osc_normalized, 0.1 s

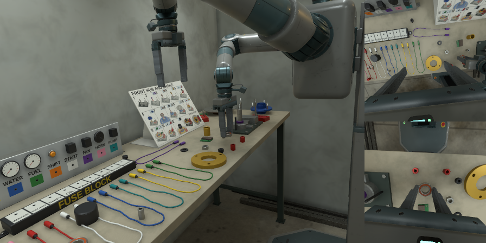R 417 36 49, 0 0 -100, 11 99 0, 46. L 482 313 319, 0 0 -100, 0 -100 0, 128. Base. Camera -67 1048 394, 57 -79 -24, -82 -56 -9

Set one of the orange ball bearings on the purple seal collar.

[0.017, -0.100, 0.092, 0.000, 0.000, 0.000, 0.44, 0.000, 0.000, 0.000, 0.000, 0.000, 0.000, -1.00, 0.000, 0.000, 0.000]
